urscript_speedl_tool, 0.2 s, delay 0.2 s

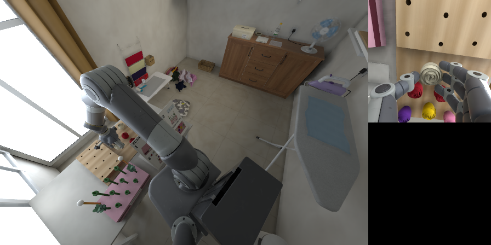R -479 819 375, 0 100 0, -89 0 45, 48, tips 0 -34 176, 30 29 178, 0 37 179, -30 23 176. Base. Camera 1695, 0 82 57, 100 0 0

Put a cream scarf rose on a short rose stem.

speedl(in_tool([0.002, -0.002, -0.230, 0.00, 0.00, 0.00]), a=5)
rq_move(199)
set_thumb([0.000, 0.000, 0.000])
set_index([0.000, 0.000, 0.000])
set_middle([0.000, 0.000, 0.000])
set_ring([0.000, 0.000, 0.000])
set_base([0.000, 0.000, 0.00])
